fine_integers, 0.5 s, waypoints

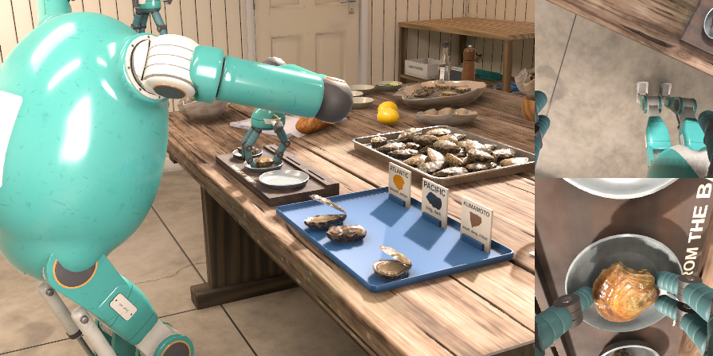R 440 -73 46, -2 17 -98, -94 33 8, 52, tips 0 -34 145, 12 35 147, -12 35 147. L 355 280 330, 0 0 -100, 0 -100 0, 126, tips 0 75 145, 12 -74 147, -12 -74 147. Base. Camera -635 -1291 531, 63 71 -31, 74 -67 -4
43989,-7258,4647,-17620,24886,2386,5152,0,-3382,14521,1152,3466,14692,-1152,3494,14660,35530,27968,32969,31401,25,40,12610,0,7514,14545,1152,-7403,14656,-1152,-7404,14655,0,0,0

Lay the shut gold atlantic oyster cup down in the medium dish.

44025,-7291,6249,-17625,24895,2404,6456,0,-4137,14518,1151,3945,14690,-1152,3905,14660,35544,27962,32966,31403,23,36,12610,0,7514,14545,1152,-7404,14656,-1151,-7404,14655,-5,-1,1
